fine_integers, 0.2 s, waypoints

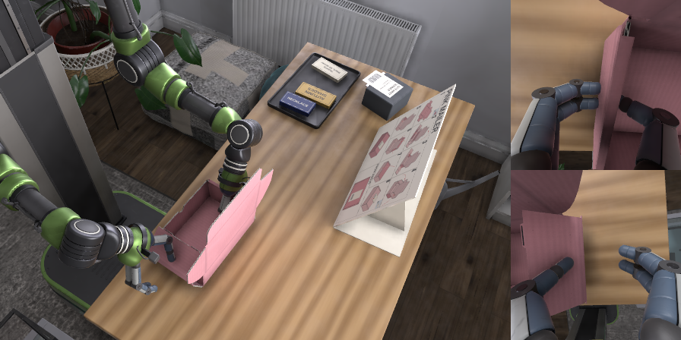R 461 -167 898, 41 8 -91, -1 -100 -9, 63, tips 0 -40 140, 12 39 141, -12 40 142. L 487 129 817, 11 0 -99, -5 -100 0, 4, tips 0 20 130, 12 -2 128, -12 -2 127. Base. Camera 850 -451 1900, -28 53 -80, 86 51 3
46146,-16683,89780,-29875,513,-6387,6298,0,-4028,14023,1151,3943,14146,-1151,4018,14153,48740,12931,81703,31357,-754,1682,444,0,1980,12954,1152,-165,12755,-1151,-183,12724,0,0,0

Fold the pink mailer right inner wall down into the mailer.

46240,-13249,89146,-29959,618,-6448,6384,0,-4121,14042,1152,3937,14151,-1152,4037,14194,48747,12917,81672,31329,-751,1682,0,0,537,12196,1152,1029,11725,-1152,795,12175,-2,4,1
